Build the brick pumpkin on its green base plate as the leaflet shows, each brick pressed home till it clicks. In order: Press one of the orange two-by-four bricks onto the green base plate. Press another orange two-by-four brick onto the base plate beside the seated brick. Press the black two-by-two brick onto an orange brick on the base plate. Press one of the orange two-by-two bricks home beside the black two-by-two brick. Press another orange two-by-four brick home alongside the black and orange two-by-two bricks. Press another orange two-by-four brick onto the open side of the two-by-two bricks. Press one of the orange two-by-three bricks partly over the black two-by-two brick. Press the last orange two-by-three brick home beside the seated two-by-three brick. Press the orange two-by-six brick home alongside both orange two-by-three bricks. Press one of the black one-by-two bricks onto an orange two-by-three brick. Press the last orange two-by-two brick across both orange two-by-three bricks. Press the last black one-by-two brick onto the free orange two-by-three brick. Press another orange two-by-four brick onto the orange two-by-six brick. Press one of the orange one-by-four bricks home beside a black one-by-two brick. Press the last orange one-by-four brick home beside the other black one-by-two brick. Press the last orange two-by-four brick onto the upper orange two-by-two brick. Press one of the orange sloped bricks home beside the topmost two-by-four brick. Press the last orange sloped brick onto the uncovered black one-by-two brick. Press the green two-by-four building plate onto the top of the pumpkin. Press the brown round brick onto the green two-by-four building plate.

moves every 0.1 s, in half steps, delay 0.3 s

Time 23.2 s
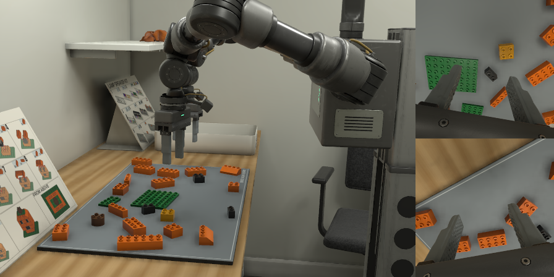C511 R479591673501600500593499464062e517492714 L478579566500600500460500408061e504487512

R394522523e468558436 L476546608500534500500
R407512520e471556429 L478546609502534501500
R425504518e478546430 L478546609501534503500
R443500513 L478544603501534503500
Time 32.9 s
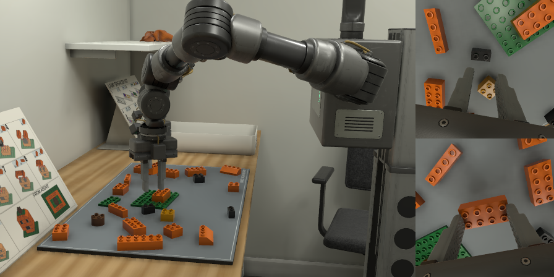C511 R460598626500600501548499588057e506504662 L466596560500600500590500544029e498497517

B500500505
B500500518
R501500498 B500500536
R501500494502500501500 L501500494 B500500552
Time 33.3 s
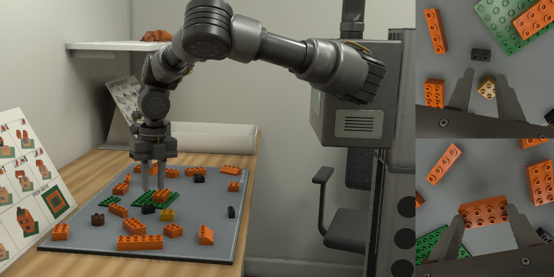C511 R460598626501600500548500588057e506504663 L466596560500600500590500544029e498497517

B500500561
B500500561
L502498501 B500500554
B500500541
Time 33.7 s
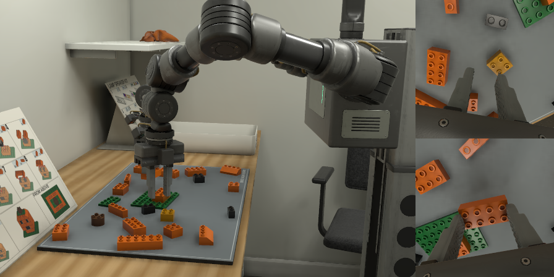C511 R459598605500600500535500594057e499504647 L474597540500600500583500556029e513497502

B500500523
R500500504 L498500504
R499500506 L497500505
hold
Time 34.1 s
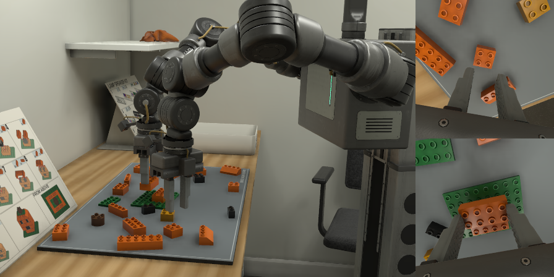C511 R461598586500600501523499597057e496504634 L484596524500600500575500566029e525497491

hold
hold
hold
R501516503
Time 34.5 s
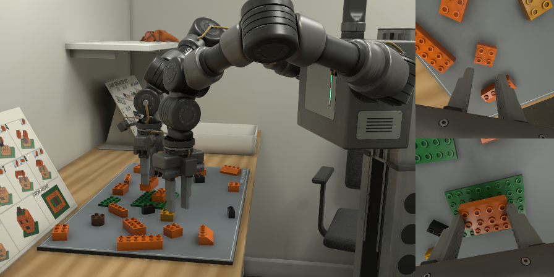C511 R460598587500600500523500597057e495504634 L484596524500600500575500566029e527497491

R501530507e490534507
R502532505e490536507
R504524502e495518506
R504514497e498506504
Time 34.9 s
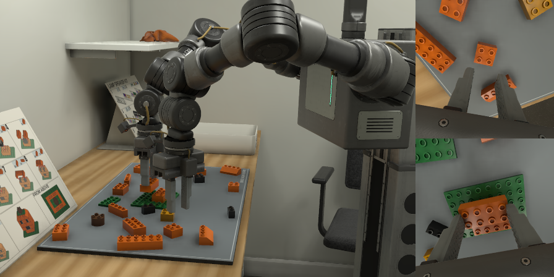C511 R461600587500600501523499597057e495504634 L484596524500600500575500566029e527497491

R504508497
hold
R500502500
hold
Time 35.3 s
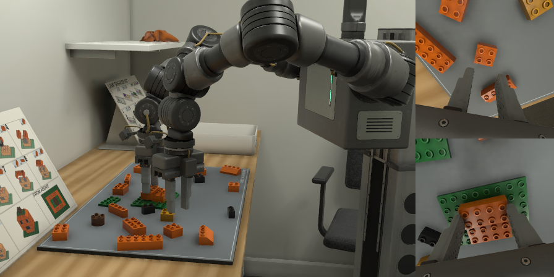C511 R461605587500600500523500597057e494509634 L484596524500600500575500566029e527497491

R501502503
hold
R501504503
R500512500
R500520500
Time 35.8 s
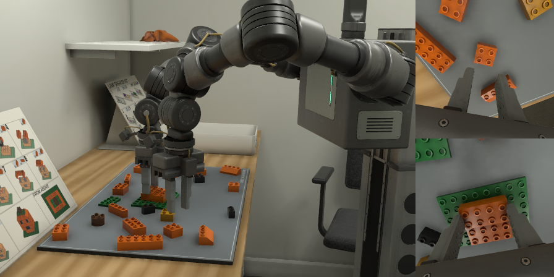C511 R461605587500600500523500597057e494510634 L484596524500600500575500566029e527497491

R500526500
R500532500
R500534500
R500538500
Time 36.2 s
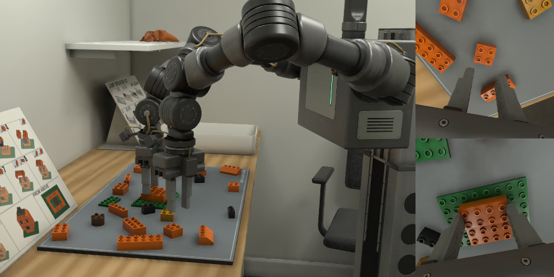C511 R461605587500600500523500597057e494510634 L484596524500600500575501566029e527497491

R500540500
R500538500
R500522500
R500504500
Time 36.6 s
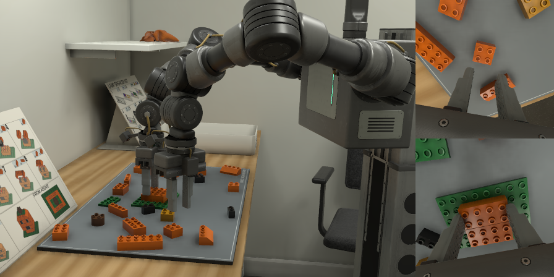C511 R461606587499600500523500597057e494511634 L485596524499600500575501566029e526497491

R500502500
R500500500
hold
hold
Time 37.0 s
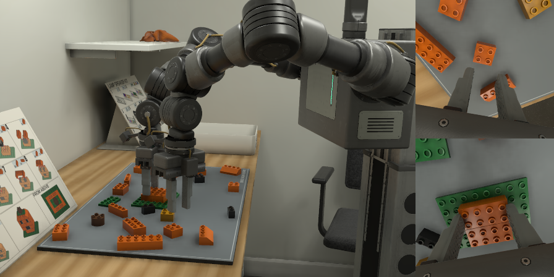C511 R461606587499600500523500597057e494511634 L484596524500600500575500566029e527497491

hold
hold
R500500500500500500510
hold
R502502501
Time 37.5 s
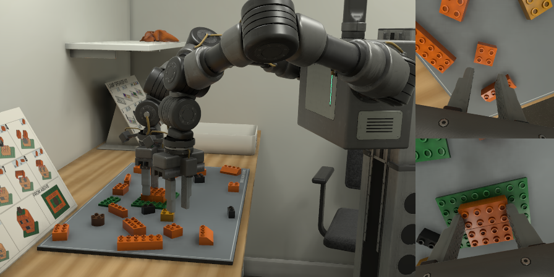C511 R461606587500600500523500597057e493511634 L484596524500600500575500566029e527497491

hold
R500496500
R500484500
R508480515500496500463
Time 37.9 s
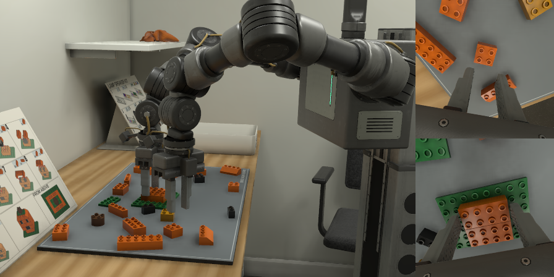C511 R461606587500600500523500597067e493511634 L484596524500600500575500566029e527497491

R527484541500490500500
R545492570500482500500
R558494589498476499500
R566498599498472499500
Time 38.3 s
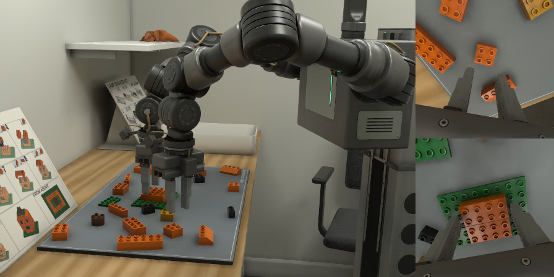C511 R462604588500600500522500598066e493509636 L484596524500600500575500566029e527497491

R569500603501470498500e492468602
R571502604501470498500
R569502603501470498500
R565502597501474498500
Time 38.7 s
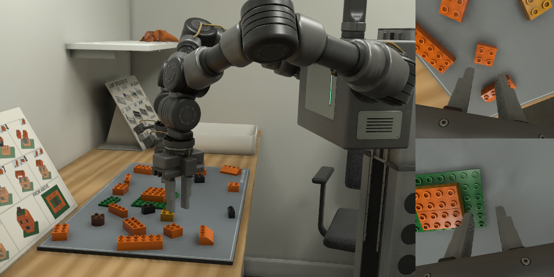C511 R472603604499600500507500600030e489502656 L484596524500600500575500566029e527497491

R558502584501476498500
R546502568501482498500
R531502543500488500500
R514500522502494501500
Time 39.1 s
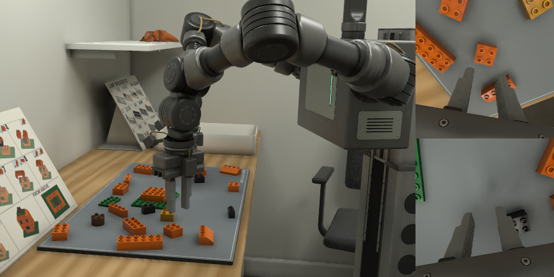C511 R488603626500600500485500599030e490498679 L484596524500600500575500566029e527497491

hold
R502500501501498498500
hold
hold
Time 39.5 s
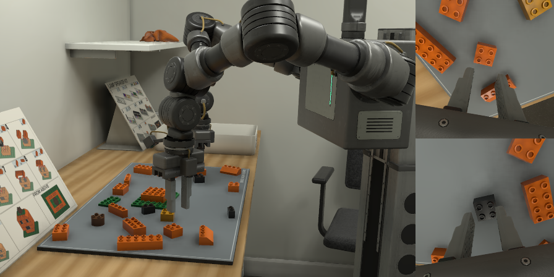C511 R493603634499600500478500597030e490497684 L484596524500600500575500566029e527497491

R500512500500502500500
R500524500
R500526500
R500518500500500500470
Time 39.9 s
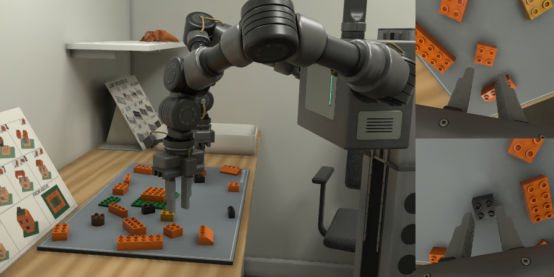C511 R493603634500600500477500597030e490498684 L484596524500600500575500566029e527497491

R500510500
hold
hold
R502500501
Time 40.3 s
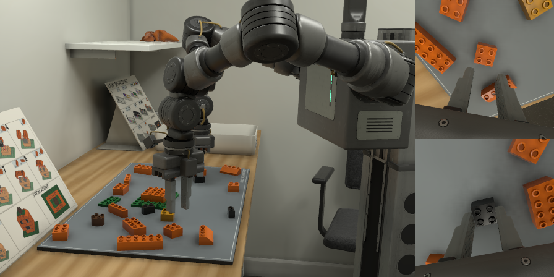C511 R493607634500600500477500597030e489501683 L484596524500600500575500566029e527497491

R502494501
R497486496500498500500
R483478474500484500500
R465478448500466500500
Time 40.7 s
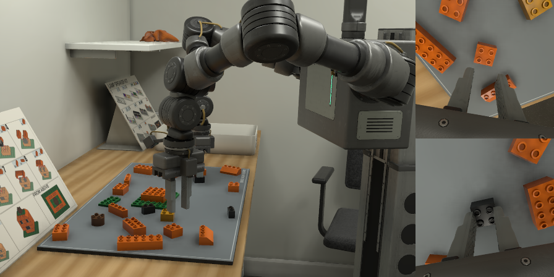C511 R493608634500600500477500597025e489501683 L484596524500600500575500566029e527497491

R447476420500448500500
R437472404499436502500
R431470397499432502500
R429472396499430502500
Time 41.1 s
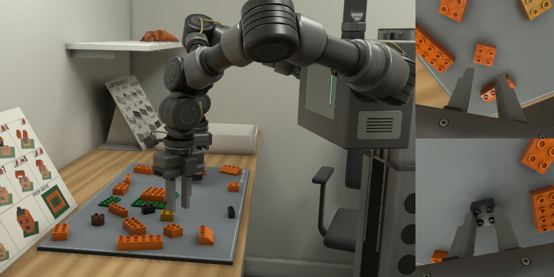C511 R490604630500600500467500594025e489499679 L484596524500600500575500566029e527497491

R431482397500430500500
R430492399499432502500
R438500407499438502500
R446504422499446502500e517536413
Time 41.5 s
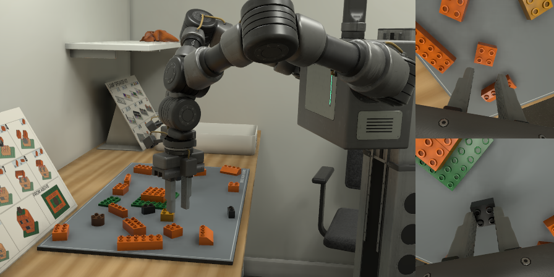C511 R476599610500600500429500570025e490496661 L484596524500600500575500566029e527497491

R465504448499462502500e510538441
R479504470499478502500e507524466
R490500489e504510482
R497500496500496500500
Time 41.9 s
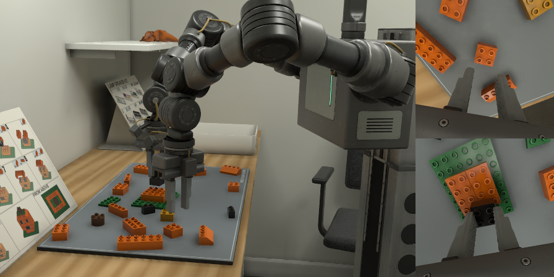C511 R463598590500600500405500530025e494502637 L484596524500600500575500566029e527497491

hold
R500500500500500500500
R500500500
R500502500
